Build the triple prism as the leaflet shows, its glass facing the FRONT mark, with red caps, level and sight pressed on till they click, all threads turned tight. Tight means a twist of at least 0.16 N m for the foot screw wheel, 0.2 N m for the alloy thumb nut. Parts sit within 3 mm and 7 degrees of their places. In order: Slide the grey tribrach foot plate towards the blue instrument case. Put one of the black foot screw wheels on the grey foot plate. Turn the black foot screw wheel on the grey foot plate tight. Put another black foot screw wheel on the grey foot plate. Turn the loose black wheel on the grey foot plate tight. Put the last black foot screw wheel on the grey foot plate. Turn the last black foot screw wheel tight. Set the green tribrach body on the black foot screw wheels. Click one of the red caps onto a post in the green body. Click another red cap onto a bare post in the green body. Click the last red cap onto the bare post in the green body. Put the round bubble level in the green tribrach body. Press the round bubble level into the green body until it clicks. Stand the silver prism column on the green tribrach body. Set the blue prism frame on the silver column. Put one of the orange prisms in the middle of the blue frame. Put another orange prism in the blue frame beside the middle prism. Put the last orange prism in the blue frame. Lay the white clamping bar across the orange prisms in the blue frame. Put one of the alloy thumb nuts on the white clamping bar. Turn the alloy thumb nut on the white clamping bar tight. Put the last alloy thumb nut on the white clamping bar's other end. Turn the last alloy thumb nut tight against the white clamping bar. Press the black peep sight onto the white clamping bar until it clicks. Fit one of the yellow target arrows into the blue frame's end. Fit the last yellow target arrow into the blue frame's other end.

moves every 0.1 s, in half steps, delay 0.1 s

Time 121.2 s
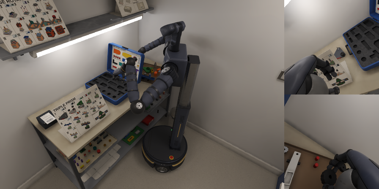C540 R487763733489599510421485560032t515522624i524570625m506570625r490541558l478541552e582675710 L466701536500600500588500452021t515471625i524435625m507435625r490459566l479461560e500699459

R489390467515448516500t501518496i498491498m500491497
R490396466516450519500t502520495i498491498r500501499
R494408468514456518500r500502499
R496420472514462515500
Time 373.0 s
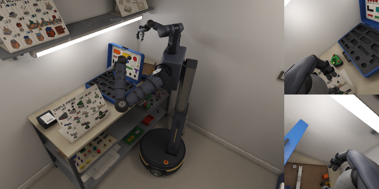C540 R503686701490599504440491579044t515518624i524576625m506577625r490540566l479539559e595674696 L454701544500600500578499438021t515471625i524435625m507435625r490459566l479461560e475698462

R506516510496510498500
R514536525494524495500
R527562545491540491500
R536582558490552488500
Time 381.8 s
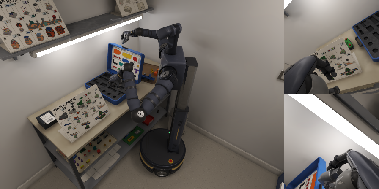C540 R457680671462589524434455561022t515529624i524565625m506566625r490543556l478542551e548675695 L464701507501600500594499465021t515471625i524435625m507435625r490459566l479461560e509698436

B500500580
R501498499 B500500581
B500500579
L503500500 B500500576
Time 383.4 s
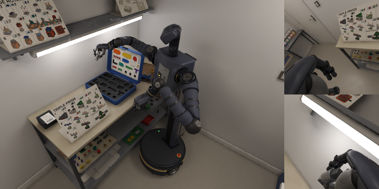C540 R415680594455589501412455518022t515529624i524565625m506566625r490543556l478542551e481675663 L505701458501600500598499518021t515471625i524435625m507435625r490459566l479461560e581698421

hold
R499484502501496496500
R495468505502492491500t503523492i498487496m500489495
R491462504501488487500
R488466503500484484500
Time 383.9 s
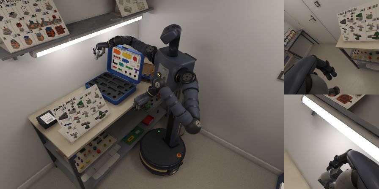C540 R415677595458591500410458515022t515529624i524565625m506566625r490543556l478542551e480675662 L505701458501600500598499518021t515471625i524435625m507435625r490459566l479461560e580698421

R485476498501480481500
R484486494501478481500
R481498490502480483500
R480508489502480483500
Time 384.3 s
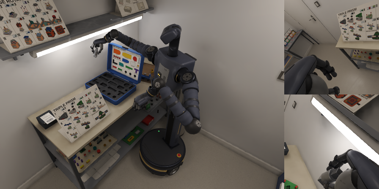C540 R412672594472596495404472500022t516529624i524565625m506566625r490543556l478542551e475676658 L505701458500600500598499518021t515471625i524435625m507435625r490459566l479461560e580698421

R478516485502482483500
R475524484502482485500
R466544480506478484500
R455564479508474482500
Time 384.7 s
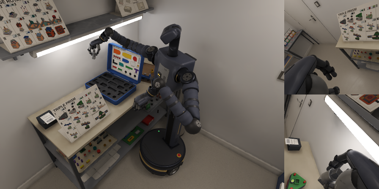C540 R408675591484598494402483488022t516529624i524565625m506566625r490543556l478542551e472678655 L505701458500600500598499518021t515471625i524435625m507435625r490459566l479461560e580698421

R449586478508474482500
R447602479509474485500
R450608482510476489500
R455608485508476492500
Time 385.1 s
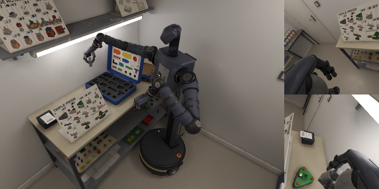C540 R396696586499600500406499466022t516529624i524565625m506566625r490543556l478542551e466685648 L505701458501600500598499518021t515471625i524435625m507435625r490459566l479461560e580698421

R457608486505476495500
R457610486503478497500
R460608488500478500500e493530481
R462606489496478501500e495530483
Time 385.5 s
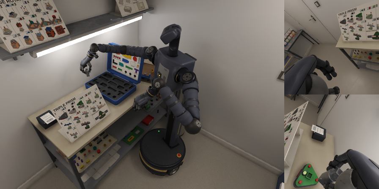C540 R387719583503600504413505450022t516529624i524565625m506566625r490543556l478542551e464692644 L505701458500600500598500518021t515471625i524435625m507435625r490459566l479461560e580698421

R465600491497482503500e495530481
R469596492497484503500e496536476
R473594492497484503500
R477600491497486503500
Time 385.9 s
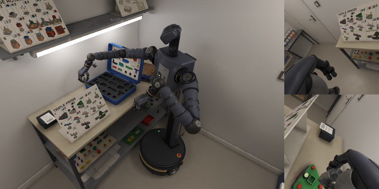C540 R380738581503600502420503440022t516529624i524565625m506566625r490543556l478542551e463698640 L505701458501600500598499518021t515471625i524435625m507435625r490459566l479461560e580698421

R482604492497486505500
R486602495499488504500
R493582498499490502500t501524492
R499556498499494502500
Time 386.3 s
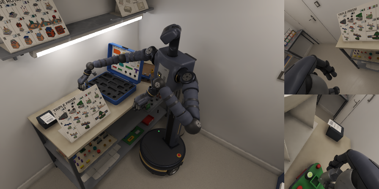C540 R376761580501600500427501432022t516529624i524565625m506566625r490543556l478542551e463707632 L505701458501600500598499518021t515471625i524435625m507435625r490459566l479461560e580698421

R500526500
hold
hold
hold
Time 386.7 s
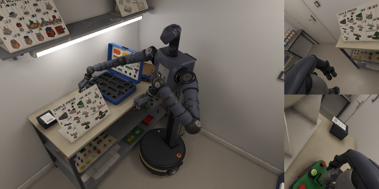C540 R376768580500600499429499430022t515529624i524565625m506566625r490543556l478542551e463710630 L505701458501600500598499518021t515471625i524435625m507435625r490459566l479461560e580698421

R500506500501504498500
R498512501501508498500
R499514498t503523492i498488496m499489496
R500512500
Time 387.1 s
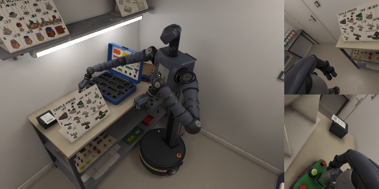C540 R375771580501600500426501432022t515529624i524565625m506566625r490543556l478542551e463711629 L505701458501600500598499518021t515471625i524435625m507435625r490459566l479461560e580698421

R500516500
R500520500
R502520499
R500514500
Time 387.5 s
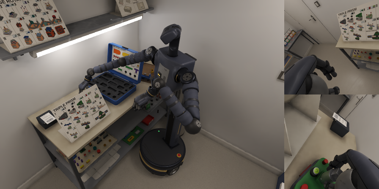C540 R376775580501600500426501432022t515529624i523565625m505566625r490543556l478542551e463712627 L505701458501600500598499518021t515471625i524435625m507435625r490459566l479461560e580698421

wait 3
R500500500
R500502500t502518494i499491497m500492497
Rt500506498i500497499m500497499
Rt500499500i500501500m500501500
Rt500498500i500502500m500502500
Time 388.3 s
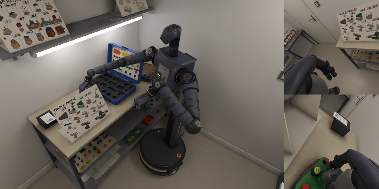C540 R375776580501600500426501432023t515528624i524566625m505566625r490543556l478542551e463713627 L505701458500600500598499518021t515471625i524435625m507435625r490459566l479461560e580698421

Rt500497500i499503500m500503500
Rt500496500i500504500m500504500
Rt500494500i500506500m500506500r500498504l501498504
Ri500504500m501504500r500499504l500499503
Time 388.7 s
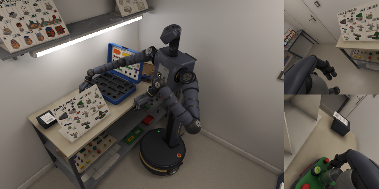C540 R375776580501600500426501432033t515523624i523571625m505571625r490543556l478541552e463713627 L505701458501600500598499518021t515471625i524435625m507435625r490459566l479461560e580698421

Rr500498507l501498506
R500498500r500500504
Rr500500504l500500503
Rr500500502l500500502
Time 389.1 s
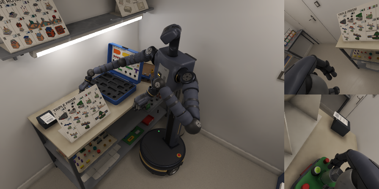C540 R375776580501600500426501432038t515520624i523573625m506573625r490541563l479539557e463713627 L505701458501600500598499518021t515471625i524435625m507435625r490459566l479461560e580698421

Rr500500502l500500502
hold
R500496500r500500501
R500480500r500499501
R500460500
R501442502r500499501
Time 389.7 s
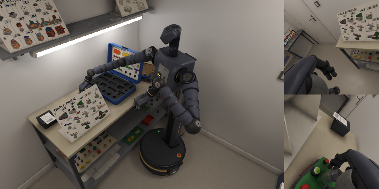C540 R375774579501600500426501432038t515520624i523573625m506573625r490541565l478539559e463712628 L505701458501600500598499518021t515471625i524435625m507435625r490459566l479461560e580698421

R502430499
R506418500502494499500e494462524
R512412499506488500500t500495500i500505500m500505500
R520406499510484499500t500493500i500508500m500508500
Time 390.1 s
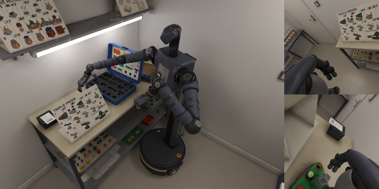C540 R376757580500600501428501430038t515520624i523573625m506573625r490540566l478539559e462704634 L505701458501600500598499518021t515471625i524435625m507435625r490459566l479461560e580698421

R532404498510482499500
R541400500512482499500
R551400499512482499500
R560400499512480499500
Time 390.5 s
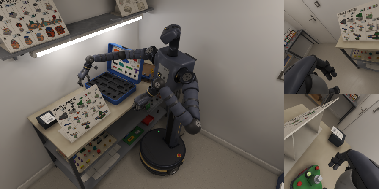C540 R383736580499599510438507422052t515513624i523581625m506581625r490540566l478539559e463696639 L505701458501600500598499518021t515471625i524435625m507435625r490459566l479461560e580698421

R563402502512480499500
R557410506512482499500
R551420507508486500500
R546428509506488500500
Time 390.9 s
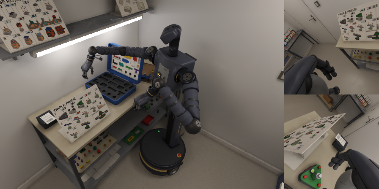C540 R396716581497598518449514415053t515513624i523581625m506581625r490540566l478539559e464689644 L505701458501600500598499518021t515471625i524435625m507435625r490459566l479461560e580698421

R543428514504490501500
R544420520502490501500
R550412526503488503500
R560404534502488506500e521460532
